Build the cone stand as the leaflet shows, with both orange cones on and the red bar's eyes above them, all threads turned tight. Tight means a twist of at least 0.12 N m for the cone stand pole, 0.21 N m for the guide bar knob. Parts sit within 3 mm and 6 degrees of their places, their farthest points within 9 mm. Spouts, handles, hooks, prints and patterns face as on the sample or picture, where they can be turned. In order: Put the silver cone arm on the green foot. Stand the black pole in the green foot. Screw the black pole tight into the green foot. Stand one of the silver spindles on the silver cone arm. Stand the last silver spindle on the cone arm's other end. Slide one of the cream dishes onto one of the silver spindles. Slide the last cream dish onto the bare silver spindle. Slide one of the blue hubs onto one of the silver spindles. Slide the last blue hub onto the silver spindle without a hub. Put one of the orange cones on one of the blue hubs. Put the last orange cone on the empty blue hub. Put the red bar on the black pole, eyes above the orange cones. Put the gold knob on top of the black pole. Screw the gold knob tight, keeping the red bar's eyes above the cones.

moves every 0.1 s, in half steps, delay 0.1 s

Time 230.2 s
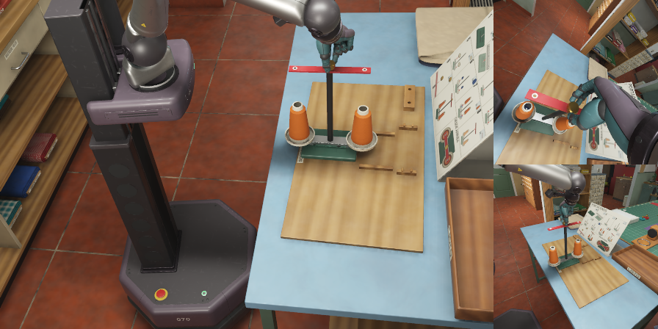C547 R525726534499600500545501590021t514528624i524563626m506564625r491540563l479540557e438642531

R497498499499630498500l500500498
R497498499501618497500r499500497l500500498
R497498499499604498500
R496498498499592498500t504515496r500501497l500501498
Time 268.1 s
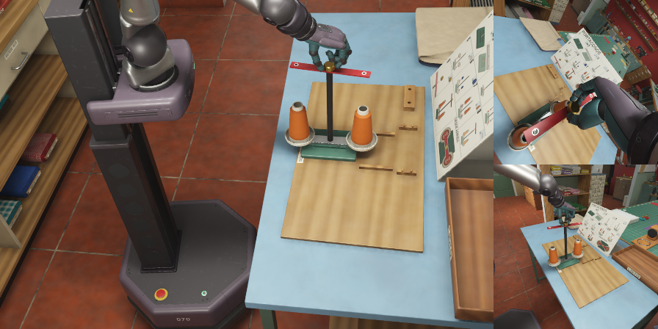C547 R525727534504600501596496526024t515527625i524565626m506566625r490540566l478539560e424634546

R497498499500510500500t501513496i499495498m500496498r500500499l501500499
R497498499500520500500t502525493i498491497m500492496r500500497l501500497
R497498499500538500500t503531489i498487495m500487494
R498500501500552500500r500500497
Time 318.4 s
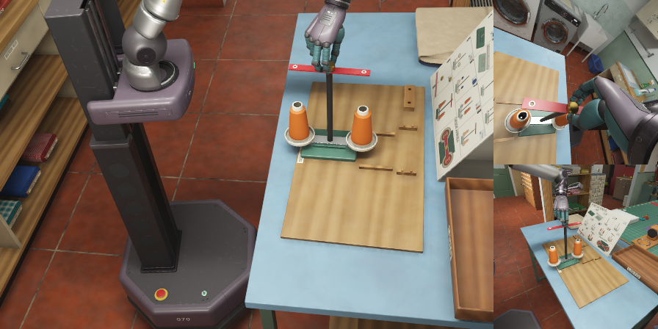C547 R525727534498600498440497420025t514525625i523565626m506565625r490542560l478541554e458647571

Rt501493500m500509500r500499504l501498503
Rt501496500r500499505l501499504
Rr500499505l500499504
Rr500500502l500500502
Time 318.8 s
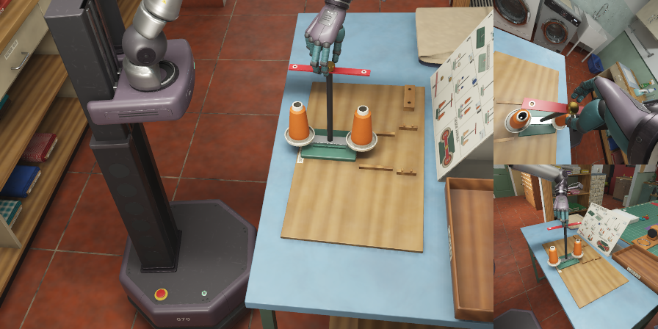C547 R525727534498600498439497420042t515518625i523575626m506575625r490541563l479539556e458647571

Rr500500502l500500502
hold
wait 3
Rt500489500i500512500m500512500
hold
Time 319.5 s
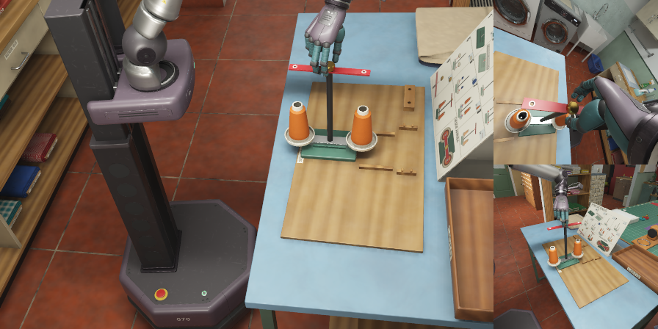C547 R525727534498600498439497420046t515516625i523577626m506577625r490540566l479539559e458647571

hold
hold
hold
hold
R496488498
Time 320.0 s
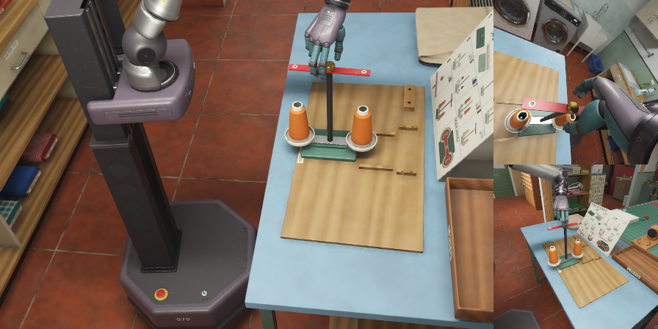C547 R525727534498600498439497420065t515507625i524587626m506587625r490540566l479539559e458647571

R496466498499500498500
R491446489498494497500
R481436477496486490500
R470444462495476484500
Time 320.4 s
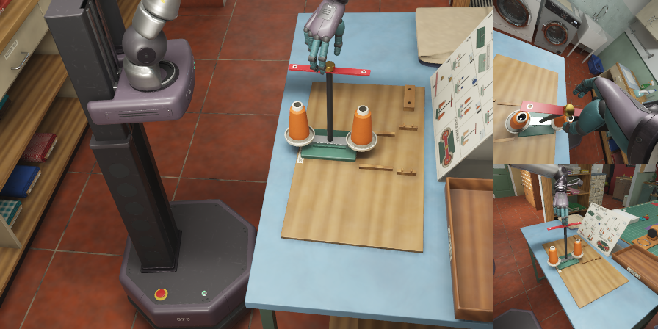C547 R525721533499600497441497419065t515507625i524587626m506587625r490540566l479539559e456646571

R462460450495470480500
R458474444494466478500
R457482442492464476500
R455484443492464476500
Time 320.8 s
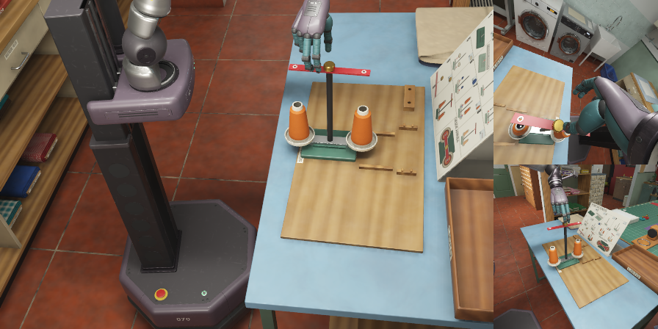C547 R519715525511599495455500410065t515507625i523587626m506587625r490540566l479539559e443638569

R455484443494464475500
R455484443494464475500
R455486443492464476500
R457486446492466476500
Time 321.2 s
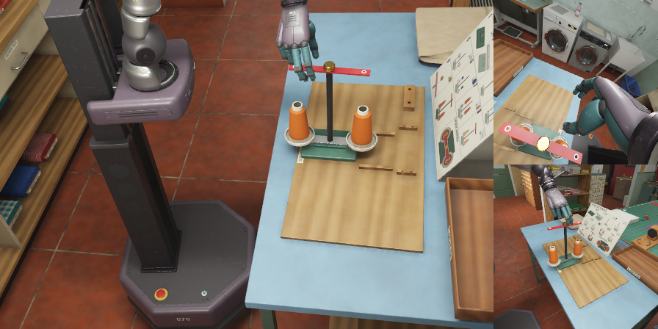C547 R513712515526597495475502403065t515507625i523587626m506587625r490540566l479539559e425633565

R459488450494468478500
R465488456496472482500
R471490461495476484500
R479492473495484489500
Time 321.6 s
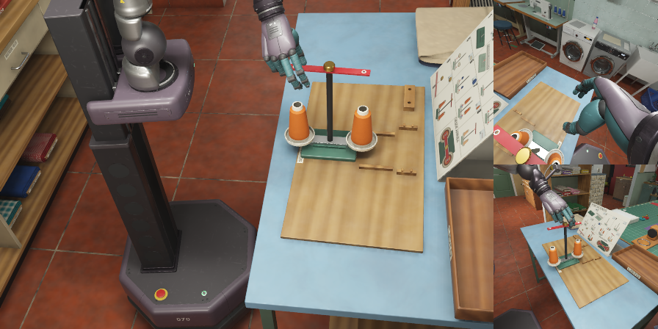C547 R507710507538593498494500400065t515507625i523587626m506587625r490540566l479539559e410631563

R488496484
R494498494
hold
hold
